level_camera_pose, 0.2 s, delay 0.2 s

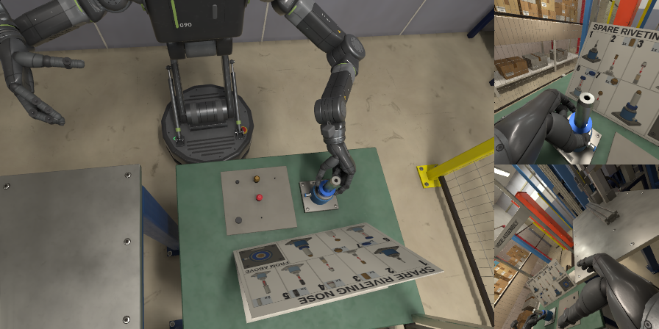R -315 525 344, 95 24 -19, -23 13 -97, 96, tips 15 -12 123, 21 106 124, 4 106 125, -13 107 122, -28 104 102. L 298 822 245, -33 73 -60, -87 2 49, 27, tips 18 -16 125, 14 -72 125, 6 -45 62, -10 -42 56, -22 -41 51. Base. Camera 911, 7 93 35, 100 -7 0
R421631336595524481477513403096t500500500i500500500m500500500r500500500l500500500 L575705311467573440413502549027t500500500i500500500m500500500r500500500l500500500 B500500500

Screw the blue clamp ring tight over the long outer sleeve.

L574705311467573440413502550030t500501500i500499500l501500500
